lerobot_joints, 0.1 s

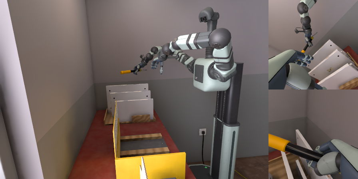R joints 143 53 48 100 58 5 21, 589 -325 401, 42 46 -78, 60 -79 -14, 0, tips 13 41 101, 18 45 104, 4 43 103, -10 39 100. L joints 144 43 58 114 18 -27 -63, 440 27 456, 10 -27 -96, -28 91 -29, 81, tips 13 10 103, 18 -89 104, 3 -90 105, -11 -90 102. Torso joints 828. Base. Camera 649 1121 576, -3 -97 -22, -100 4 -4
{"right_j1.pos": 143.0, "right_j2.pos": 53.4, "right_j3.pos": 47.5, "right_j4.pos": 100.2, "right_j5.pos": 58.4, "right_j6.pos": 5.4, "right_j7.pos": 20.6, "right_grip.pos": 0, "right_thumb_x.pos": 12.5, "right_thumb_y.pos": 40.6, "right_thumb_z.pos": 100.8, "right_index_x.pos": 18.0, "right_index_y.pos": 44.5, "right_index_z.pos": 103.9, "right_middle_x.pos": 4.1, "right_middle_y.pos": 42.5, "right_middle_z.pos": 102.8, "right_ring_x.pos": -10.3, "right_ring_y.pos": 39.1, "right_ring_z.pos": 99.7, "left_j1.pos": 143.8, "left_j2.pos": 42.6, "left_j3.pos": 58.0, "left_j4.pos": 114.0, "left_j5.pos": 18.5, "left_j6.pos": -27.2, "left_j7.pos": -63.2, "left_grip.pos": 100, "left_thumb_x.pos": 12.6, "left_thumb_y.pos": 10.3, "left_thumb_z.pos": 103.3, "left_index_x.pos": 17.7, "left_index_y.pos": -89.0, "left_index_z.pos": 104.3, "left_middle_x.pos": 3.4, "left_middle_y.pos": -89.5, "left_middle_z.pos": 105.3, "left_ring_x.pos": -10.5, "left_ring_y.pos": -90.1, "left_ring_z.pos": 102.1, "t1.pos": 828.1, "forward.pos": 0.0, "left.pos": 0.0, "turn_left.pos": 0.0}

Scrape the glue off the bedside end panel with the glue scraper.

{"right_j1.pos": 139.5, "right_j2.pos": 55.5, "right_j3.pos": 47.6, "right_j4.pos": 100.4, "right_j5.pos": 52.0, "right_j6.pos": 12.8, "right_j7.pos": 25.0, "right_grip.pos": 0, "right_thumb_x.pos": 18.9, "right_thumb_y.pos": 59.1, "right_thumb_z.pos": 91.0, "right_index_x.pos": 15.9, "right_index_y.pos": 23.6, "right_index_z.pos": 92.7, "right_middle_x.pos": 3.9, "right_middle_y.pos": 38.2, "right_middle_z.pos": 100.3, "right_ring_x.pos": -10.2, "right_ring_y.pos": 38.8, "right_ring_z.pos": 99.6, "left_j1.pos": 143.8, "left_j2.pos": 42.6, "left_j3.pos": 58.0, "left_j4.pos": 114.0, "left_j5.pos": 18.5, "left_j6.pos": -27.2, "left_j7.pos": -63.2, "left_grip.pos": 100, "left_thumb_x.pos": 12.6, "left_thumb_y.pos": 10.3, "left_thumb_z.pos": 103.3, "left_index_x.pos": 17.7, "left_index_y.pos": -89.0, "left_index_z.pos": 104.3, "left_middle_x.pos": 3.4, "left_middle_y.pos": -89.5, "left_middle_z.pos": 105.3, "left_ring_x.pos": -10.5, "left_ring_y.pos": -90.1, "left_ring_z.pos": 102.1, "t1.pos": 828.1, "forward.pos": 0.0, "left.pos": 0.0, "turn_left.pos": 0.0}
